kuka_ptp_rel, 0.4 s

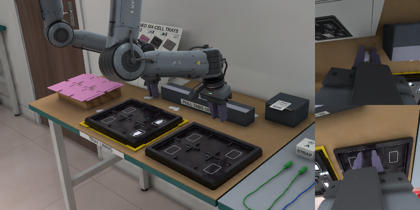R joints -32 11 16 111 -43 -62 35, 265 -340 100, 21 0 -98, 0 -100 0, 24. L joints -3 1 -21 76 2 -65 5, 397 115 14, 13 -3 -99, -25 -97 0, 19. Torso joints 652. Base. Camera -727 -1087 732, 62 66 -42, 70 -71 -7

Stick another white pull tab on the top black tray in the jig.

L: PTP_REL {A1 0.06, A2 0.03, A3 0.29, A4 -0.23, A5 -0.23, A6 0.18, A7 -0.09}
L: GRIP(16.7)
